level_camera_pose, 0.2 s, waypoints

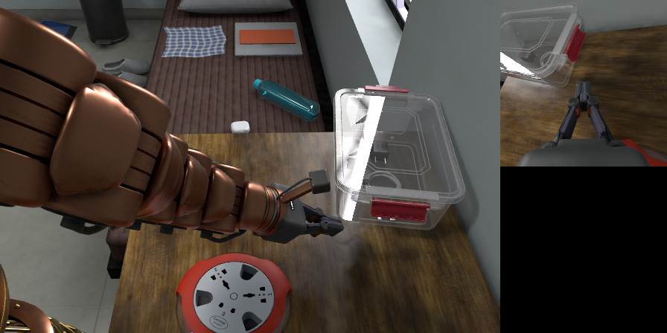R 129 550 417, 78 57 24, 16 18 -97, 0. Camera 641, 0 71 71, 100 0 0
R532638354578557524516518403000

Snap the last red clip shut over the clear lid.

R538640359
